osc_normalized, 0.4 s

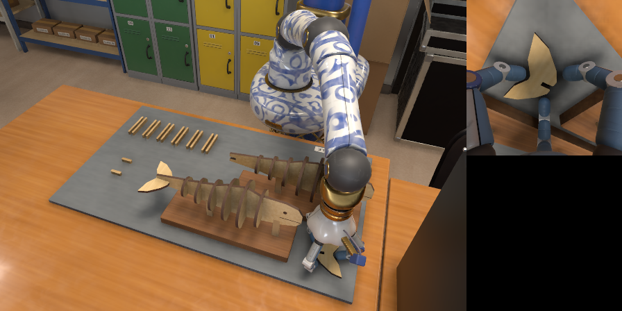R 586 349 15, 0 0 -100, 36 -93 0, 53, tips 0 -34 136, 30 17 136, -30 17 136. Base. Camera 1045 424 686, -62 -41 -67, -55 84 -1

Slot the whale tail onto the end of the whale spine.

[0.000, 0.000, 0.000, 0.000, 0.000, 0.000, 0.40, 0.000, 0.034, -0.024, -0.026, -0.011, -0.021, 0.035, -0.017, -0.022, 0.000, 0.000, 0.000]
